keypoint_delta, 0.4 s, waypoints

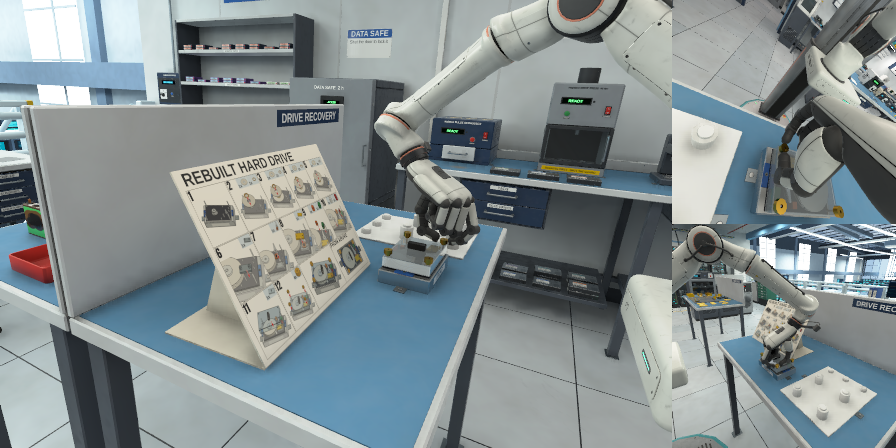R 257 317 855, 1 100 -2, 74 -2 -67, 7, tips 20 46 154, 27 86 156, 9 64 89, -15 61 79, -31 60 72. Base. Camera 369, 1 31 95, 100 -4 0

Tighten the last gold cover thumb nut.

R499500496503501491508500519t503500500i498501500m500497514r501496508l500497507
